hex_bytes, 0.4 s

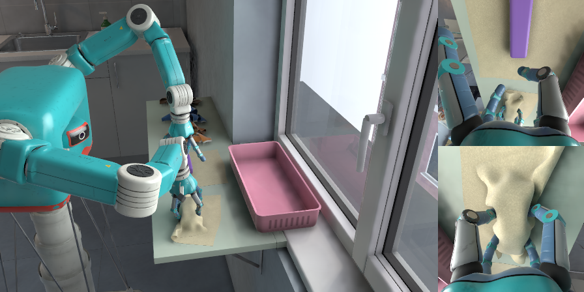R -96 745 992, 17 99 0, -74 13 66, 58, tips 0 -35 122, 38 0 123, 0 37 123, -36 0 123. L -133 670 1212, -1 100 0, 57 1 82, 35, tips 0 24 123, 96 0 109, 0 -24 123, -92 0 112. Base. Camera 768, 0 47 88, 100 1 0

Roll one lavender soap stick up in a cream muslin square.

82B82A7F980180D81DA85800800800800800800800800800800800800800800800800800800B86800800800800800800800800800800800800800800800
